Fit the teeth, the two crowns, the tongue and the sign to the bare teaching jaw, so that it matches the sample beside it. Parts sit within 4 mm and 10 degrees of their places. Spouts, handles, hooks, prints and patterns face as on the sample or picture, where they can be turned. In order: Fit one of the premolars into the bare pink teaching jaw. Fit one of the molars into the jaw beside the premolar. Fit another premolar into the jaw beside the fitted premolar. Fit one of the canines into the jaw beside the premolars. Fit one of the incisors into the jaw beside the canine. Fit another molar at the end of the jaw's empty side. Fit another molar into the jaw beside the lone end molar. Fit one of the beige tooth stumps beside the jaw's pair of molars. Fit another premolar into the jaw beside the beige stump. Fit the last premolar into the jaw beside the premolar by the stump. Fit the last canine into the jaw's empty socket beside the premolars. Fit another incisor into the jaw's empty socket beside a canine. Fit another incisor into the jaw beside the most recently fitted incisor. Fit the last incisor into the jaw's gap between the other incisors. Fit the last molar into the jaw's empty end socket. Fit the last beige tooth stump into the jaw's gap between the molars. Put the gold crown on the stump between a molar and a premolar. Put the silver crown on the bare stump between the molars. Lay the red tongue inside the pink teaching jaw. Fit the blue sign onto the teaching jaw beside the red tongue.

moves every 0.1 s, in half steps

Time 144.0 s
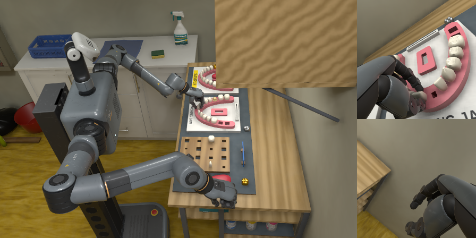C543 R511735394500600500600500501013t517526623i525566625m506544575r487540567e397683376 L496802591504600499401504483003t516467623i525439625m506455563r486457556e392729626

L499470496t500502500i500498500
L501452475t500506500i500494500m500500502r500501502
R500500500 L505446446500498500500t501509500i501492500m500500506r500501505e525490501
L510460410i501493500m500502507r500501505
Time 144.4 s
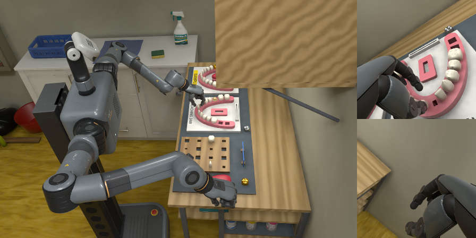C543 R511735395500600500600500501013t517526623i525566625m506544575r487540567e398683376 L497793585504600499402504483011t517473623i525434625m506456565r487458558e394725627

L512480383500498502500t500505500m500501507r500501505
R500502498 L515494368m500500506r500501505
R500500498 L515498366500498502500i500499500r500501504
L513500366t500501500r500501504e588578434
